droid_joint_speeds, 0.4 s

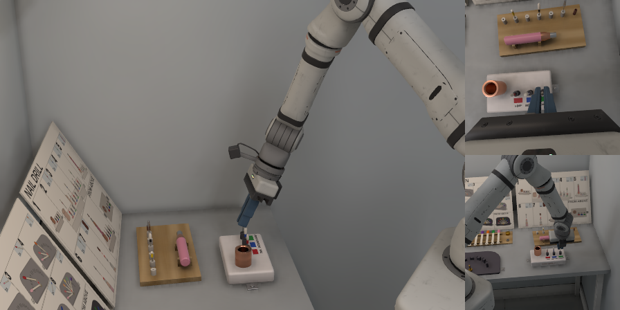R joints 20 47 108 59 24 65, 610 -115 79, 31 26 -92, 65 -76 0, 5. Torso joints 567. Camera -39 972 724, 49 -79 -36, -85 -53 0

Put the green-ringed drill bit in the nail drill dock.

[0.00, 0.05, -0.01, 0.09, -0.02, -0.10, 1.00, 0.000]
